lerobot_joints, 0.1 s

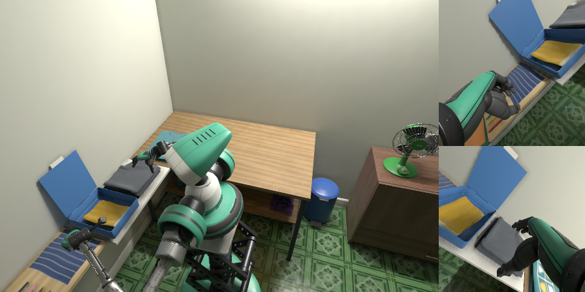R joints 74 60 -54 134 46 -85 60, 487 -153 233, 23 1 -97, 97 8 23, 96, tips 15 -12 123, 21 105 124, 4 106 125, -13 106 122, -27 103 103. L joints -18 81 43 121 84 -67 11, 464 355 230, 8 -3 -100, -96 26 -8, 26, tips 15 -26 125, 21 -68 125, 4 -67 125, -13 -68 122, -28 -70 109. Torso joints 229. Base. Camera -322 727 1238, 28 -74 -61, -94 -33 -3
{"right_j1.pos": 73.9, "right_j2.pos": 60.0, "right_j3.pos": -54.2, "right_j4.pos": 134.0, "right_j5.pos": 46.3, "right_j6.pos": -84.6, "right_j7.pos": 59.9, "right_grip.pos": 100, "right_thumb_x.pos": 15.0, "right_thumb_y.pos": -12.4, "right_thumb_z.pos": 122.6, "right_index_x.pos": 21.2, "right_index_y.pos": 105.3, "right_index_z.pos": 124.3, "right_middle_x.pos": 3.8, "right_middle_y.pos": 106.3, "right_middle_z.pos": 125.3, "right_ring_x.pos": -12.6, "right_ring_y.pos": 106.4, "right_ring_z.pos": 121.7, "right_little_x.pos": -27.4, "right_little_y.pos": 103.0, "right_little_z.pos": 102.9, "left_j1.pos": -18.2, "left_j2.pos": 81.1, "left_j3.pos": 42.9, "left_j4.pos": 120.9, "left_j5.pos": 84.0, "left_j6.pos": -66.9, "left_j7.pos": 11.1, "left_grip.pos": 27, "left_thumb_x.pos": 15.2, "left_thumb_y.pos": -26.1, "left_thumb_z.pos": 124.5, "left_index_x.pos": 20.8, "left_index_y.pos": -67.5, "left_index_z.pos": 125.5, "left_middle_x.pos": 4.2, "left_middle_y.pos": -67.3, "left_middle_z.pos": 125.5, "left_ring_x.pos": -12.5, "left_ring_y.pos": -67.8, "left_ring_z.pos": 121.6, "left_little_x.pos": -27.6, "left_little_y.pos": -70.1, "left_little_z.pos": 108.9, "t1.pos": 228.8, "forward.pos": 0.0, "left.pos": 0.0, "turn_left.pos": 0.0}

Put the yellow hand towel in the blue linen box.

{"right_j1.pos": 72.7, "right_j2.pos": 64.6, "right_j3.pos": -52.1, "right_j4.pos": 134.1, "right_j5.pos": 50.1, "right_j6.pos": -81.7, "right_j7.pos": 57.0, "right_grip.pos": 100, "right_thumb_x.pos": 15.0, "right_thumb_y.pos": -12.5, "right_thumb_z.pos": 122.5, "right_index_x.pos": 21.2, "right_index_y.pos": 105.4, "right_index_z.pos": 124.3, "right_middle_x.pos": 3.8, "right_middle_y.pos": 106.5, "right_middle_z.pos": 125.2, "right_ring_x.pos": -12.6, "right_ring_y.pos": 106.5, "right_ring_z.pos": 121.6, "right_little_x.pos": -27.8, "right_little_y.pos": 104.7, "right_little_z.pos": 101.8, "left_j1.pos": -18.2, "left_j2.pos": 81.1, "left_j3.pos": 42.9, "left_j4.pos": 120.9, "left_j5.pos": 84.0, "left_j6.pos": -67.0, "left_j7.pos": 11.1, "left_grip.pos": 27, "left_thumb_x.pos": 15.1, "left_thumb_y.pos": -26.2, "left_thumb_z.pos": 124.5, "left_index_x.pos": 21.0, "left_index_y.pos": -67.7, "left_index_z.pos": 125.3, "left_middle_x.pos": 4.2, "left_middle_y.pos": -67.2, "left_middle_z.pos": 125.4, "left_ring_x.pos": -12.5, "left_ring_y.pos": -68.0, "left_ring_z.pos": 121.7, "left_little_x.pos": -27.6, "left_little_y.pos": -70.1, "left_little_z.pos": 108.8, "t1.pos": 228.8, "forward.pos": 0.1, "left.pos": 0.0, "turn_left.pos": 0.0}
